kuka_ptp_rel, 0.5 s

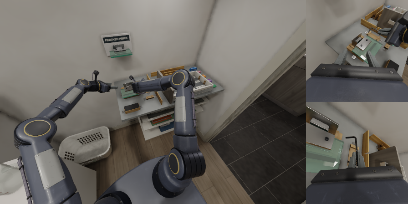R joints 17 51 29 83 63 -54 52, 705 -308 94, 70 -46 -55, 2 -76 65, 4. L joints -1 68 32 45 -3 40 122, 736 -73 152, 39 -74 -55, -88 -47 0, 60. Torso joints 542. Base. Head -29 48. Camera 43 -39 654, 58 -33 -74, -49 -87 0

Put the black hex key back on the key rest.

R: PTP_REL {A1 13.00, A2 3.03, A3 11.38, A4 -11.27, A5 27.52, A6 7.45, A7 -12.14}
R: GRIP(0.0)
